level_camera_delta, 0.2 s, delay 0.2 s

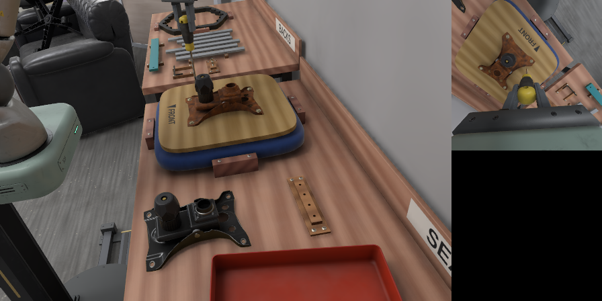R -150 309 1069, 0 100 0, -84 0 54, 31. Base. Camera 624, -7 58 81, 99 11 0

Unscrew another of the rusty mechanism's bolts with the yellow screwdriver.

R471537496500585501491 B500500500
